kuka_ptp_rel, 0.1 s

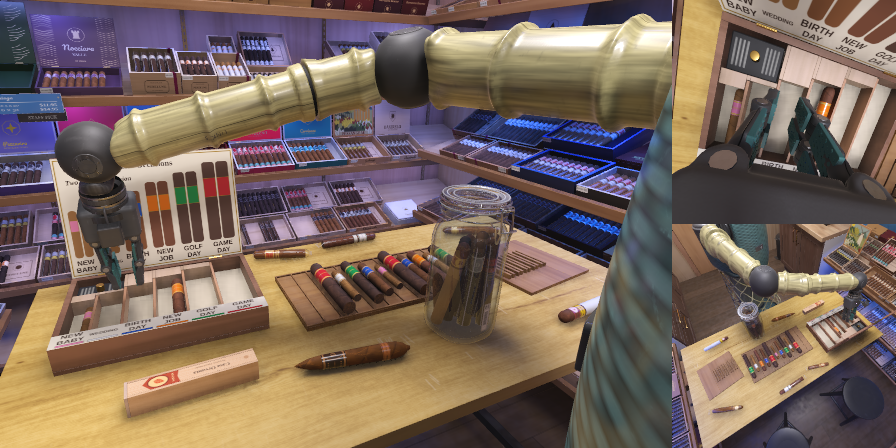R joints 92 12 74 77 79 76 -94, 884 78 848, 25 -12 -96, -31 -95 4, 24. Torso joints 630. Base. Camera 156 228 1189, 70 -62 -36, -66 -76 1

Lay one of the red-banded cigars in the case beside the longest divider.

PTP_REL {A1 0.31, A2 2.03, A3 -0.39, A4 1.74, A5 0.89, A6 0.55, A7 -0.51}
